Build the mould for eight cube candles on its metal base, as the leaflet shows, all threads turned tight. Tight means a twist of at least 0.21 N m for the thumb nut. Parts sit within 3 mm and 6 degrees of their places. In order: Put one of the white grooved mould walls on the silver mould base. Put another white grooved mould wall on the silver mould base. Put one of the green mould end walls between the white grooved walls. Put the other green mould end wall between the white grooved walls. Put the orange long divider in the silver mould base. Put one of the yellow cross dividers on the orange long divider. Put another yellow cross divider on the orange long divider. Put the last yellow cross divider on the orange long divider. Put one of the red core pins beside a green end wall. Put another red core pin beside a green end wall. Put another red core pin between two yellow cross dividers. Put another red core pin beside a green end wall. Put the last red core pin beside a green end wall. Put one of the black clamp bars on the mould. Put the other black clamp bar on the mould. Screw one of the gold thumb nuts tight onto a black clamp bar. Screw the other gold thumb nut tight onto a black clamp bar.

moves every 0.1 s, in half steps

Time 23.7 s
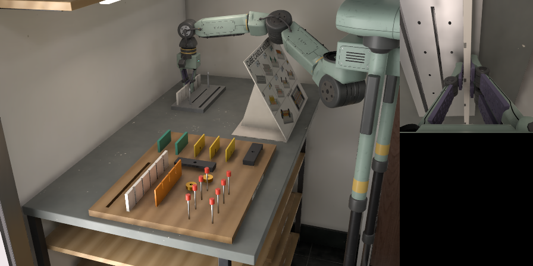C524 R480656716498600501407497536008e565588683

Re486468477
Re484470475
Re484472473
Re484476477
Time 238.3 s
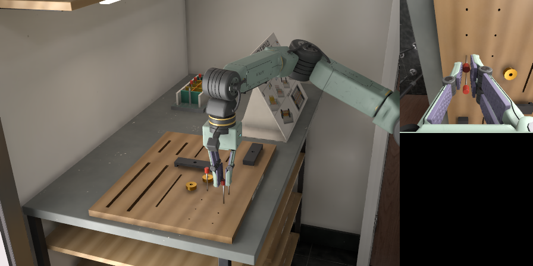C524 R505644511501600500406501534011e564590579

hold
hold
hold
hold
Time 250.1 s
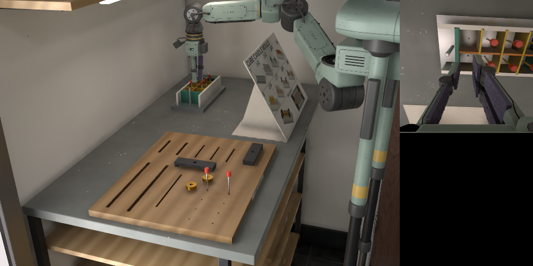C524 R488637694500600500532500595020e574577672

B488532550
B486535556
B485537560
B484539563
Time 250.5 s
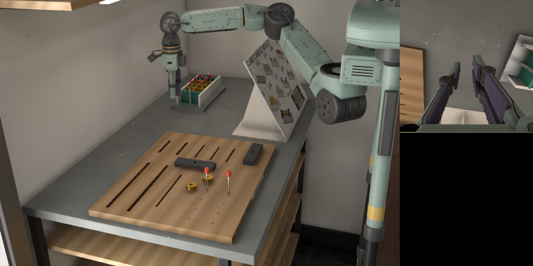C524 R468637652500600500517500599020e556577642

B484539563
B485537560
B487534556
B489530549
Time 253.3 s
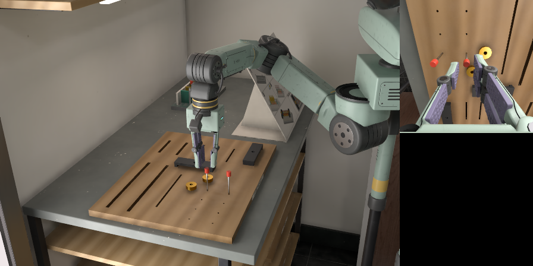C524 R495639526500600500406500535024e544592601

hold
hold
hold
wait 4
R500512500500498500495
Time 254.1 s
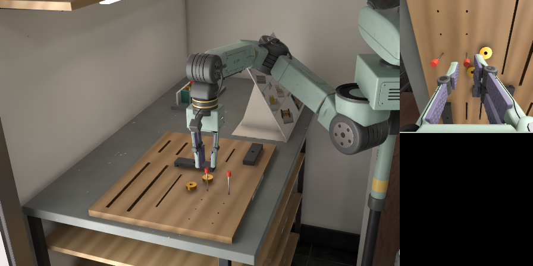C524 R495639526500600500406500535024e544592601

R500524500
R500524500
R500518500
R500510500
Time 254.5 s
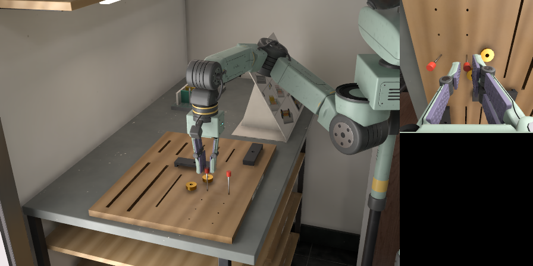C524 R495643526500600500406500534019e544594601

hold
hold
R500500500500500500481
hold
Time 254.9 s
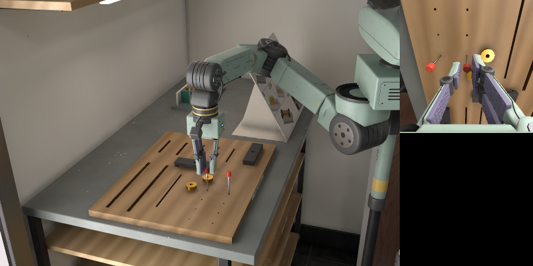C524 R495644526500600500406500534018e544594601

hold
hold
hold
hold
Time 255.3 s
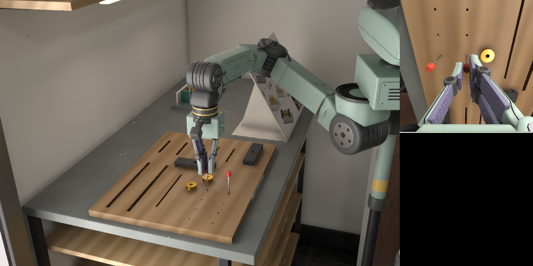C524 R495644526500600500406500534009e544594601

hold
hold
R500482500500502500500
R496464504500508500500
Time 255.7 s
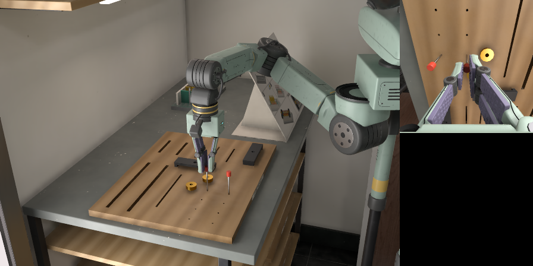C524 R495641526500600500407500535009e544594601

R478450515500524500500
R455446531500540498500
R431458548500550498500
R411474560500552500500
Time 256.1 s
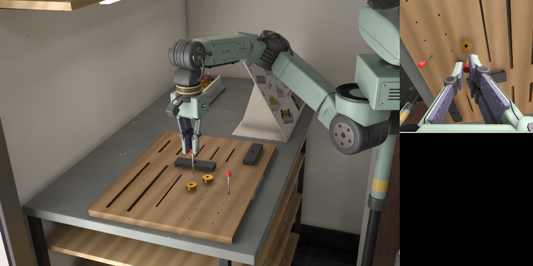C524 R486632532501600499419501558009e544588599

R400480568502554502500
R398482570502554502500
R400482568502554502500
R402482568502554502500
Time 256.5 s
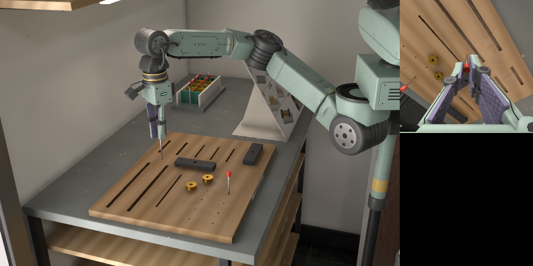C524 R461627549502600499453502588009e538586593

R404482566502552502500
R413484560502546502500
R431488544504536502500
R455494529504524502500
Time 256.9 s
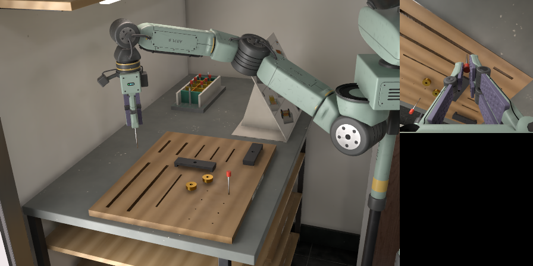C524 R445624559502600499481502598009e529586583

R480496514
R494500504
R498500500500500502500
hold
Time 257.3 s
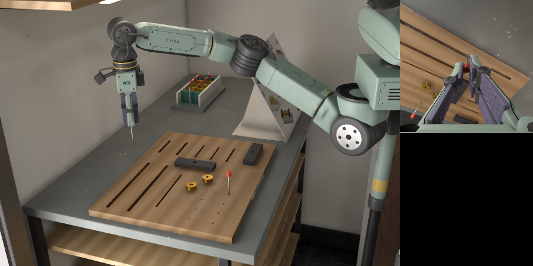C524 R442623561500600500486500599009e527586581

hold
Re504486494
Re508470488
Re510464484
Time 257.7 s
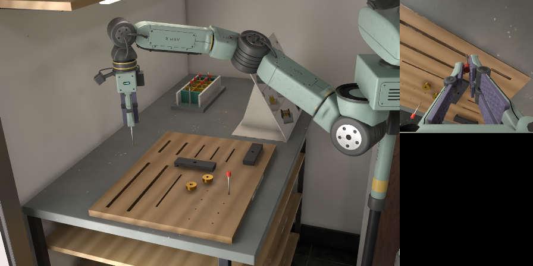C524 R442623561500600500486500599009e528583580

R500500498500500500500e510464482
Re508466480
hold
hold
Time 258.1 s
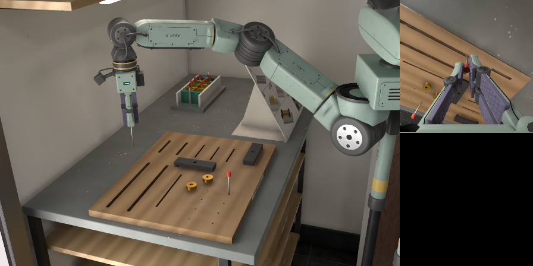C524 R442623561500600500486500599009e530577576

R500500502
hold
hold
hold
B501497495
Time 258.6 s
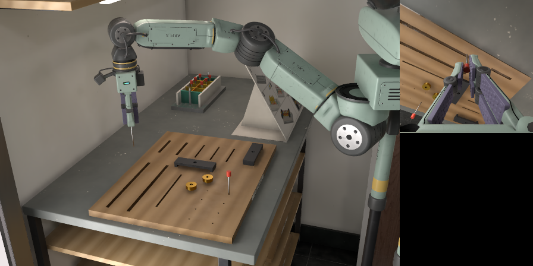C524 R442623561500600500486500599009e530577576

B503492484
B506484470
B509477457
B511471446
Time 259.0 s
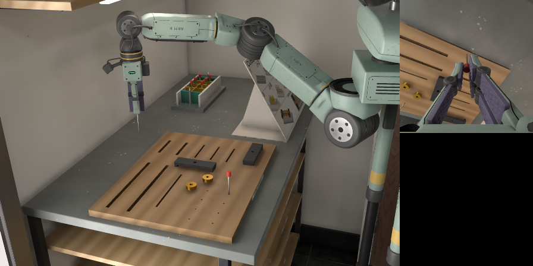C524 R444623584500600500494500600009e533577592

B512467437
B512464433
B513462429
B513463431
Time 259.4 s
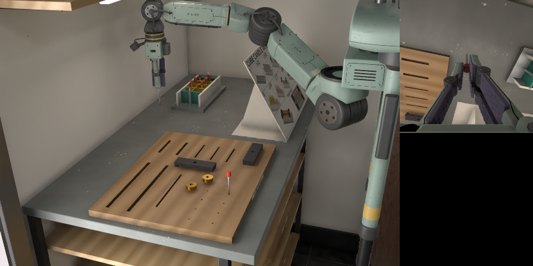C524 R458624648500600500517500599009e544577630

B512466435
B510470442
B509475451
B507480461
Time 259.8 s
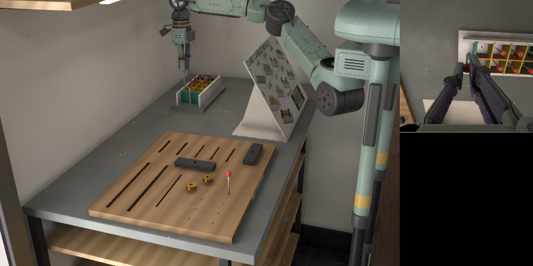C524 R478623691500600499533501594009e561577662

B505487475
B502494489
hold
hold
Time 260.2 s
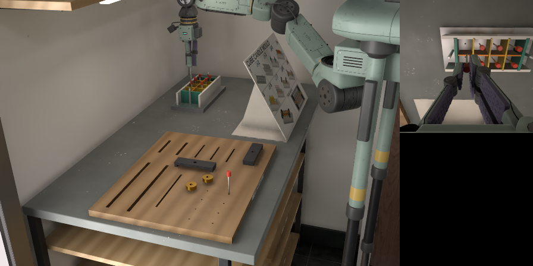C524 R483623698500600500536500593009e567577669

hold
hold
R488514502e489516506
R480530504e480534513
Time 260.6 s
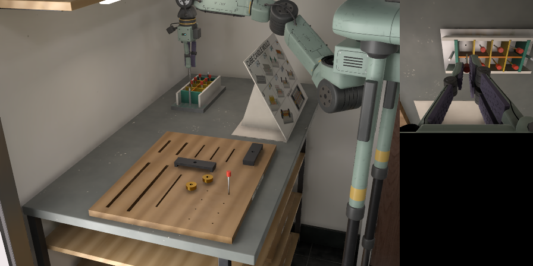C524 R481625698500600500536500593009e566578669

R483554502e490546523
R494564501e507542526
R500554500e510526519
R500534500e506514511
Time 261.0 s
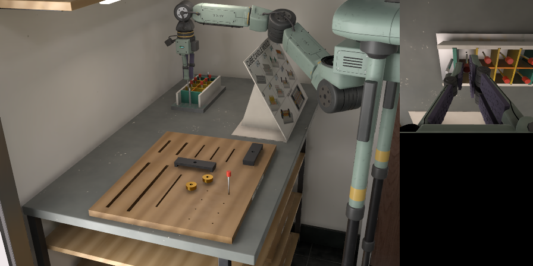C524 R479636699500600500536500593009e565586674

R500516500e503508505
R500506500
hold
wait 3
R499500498
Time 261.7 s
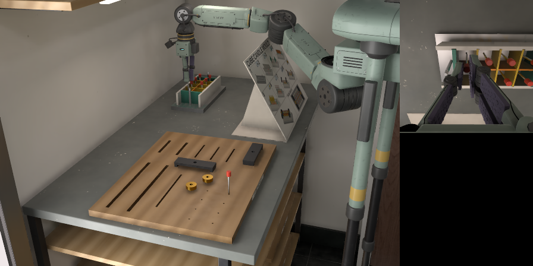C524 R479638699500600500536500593009e566587675

hold
hold
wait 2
R499504503499500498500
R499506503496500497500
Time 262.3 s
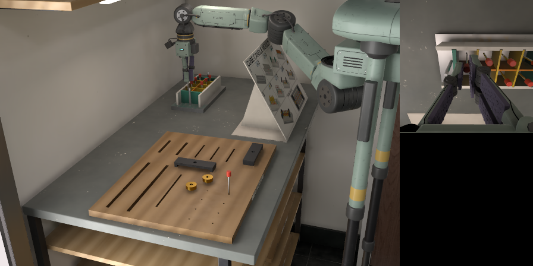C524 R479639699501600499536501593009e565588675

R500510500
R500510500
R500510500
R500512500
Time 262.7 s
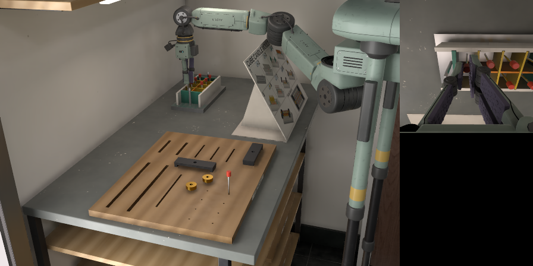C524 R479641699501600498536501593009e565589675

R500512500
R500508500
R500504500
hold
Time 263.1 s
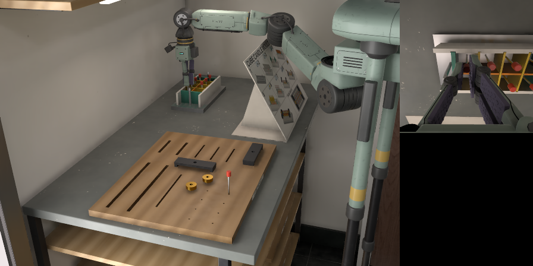C524 R479643699501600498536501593009e565590675

hold
hold
R500506500
R500512500
R500510500
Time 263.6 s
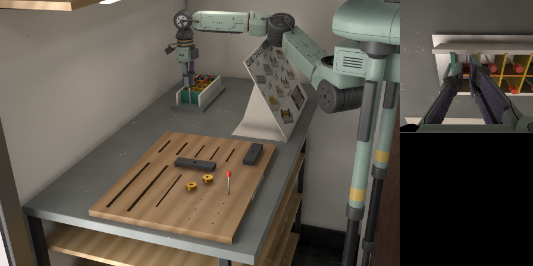C524 R479644699501600498536501593009e565590676

hold
hold
R500502500500500500511
hold
hold
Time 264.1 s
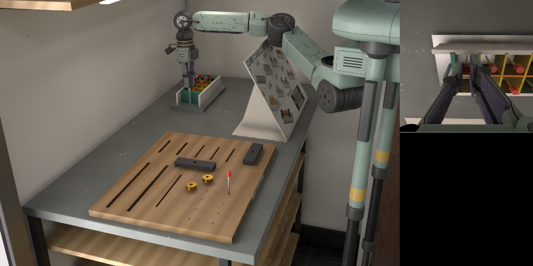C524 R479644699501600498536501593011e565590676

hold
hold
hold
hold
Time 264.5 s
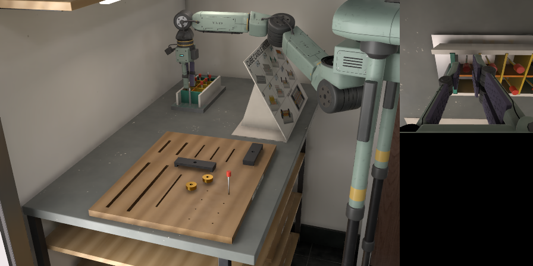C524 R479645699501600498536501593020e565590676

hold
hold
R500482500
R500466500
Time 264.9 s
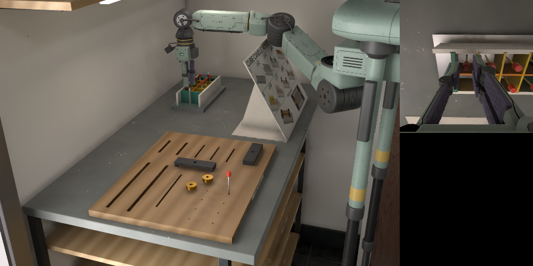C524 R479642699501600498536501593020e565590675

R500464500
R500472500
R500484500
hold
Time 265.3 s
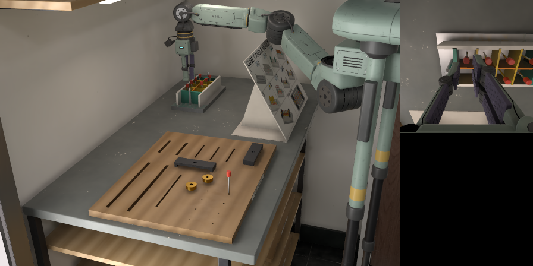C524 R479637699501600498536501593020e564588674

R500500500
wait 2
Re498484492
Re498468483
Re496464480
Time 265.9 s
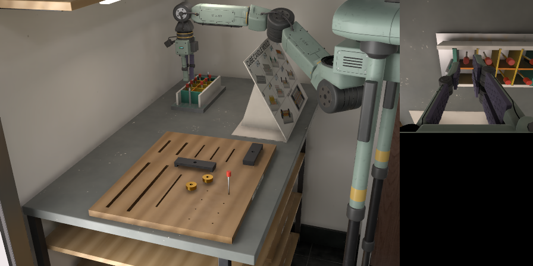C524 R479637699501600498536501593020e564584672

Re495466478
Re493470479
hold
hold
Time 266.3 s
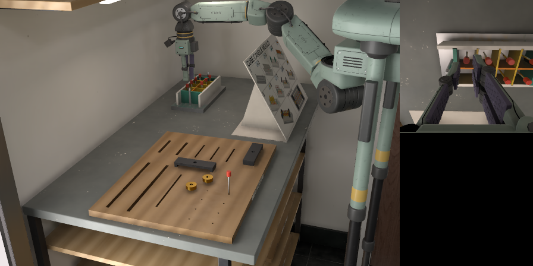C524 R479637699501600498536501593020e563579668

hold
B499501502
B495504510
B487508522
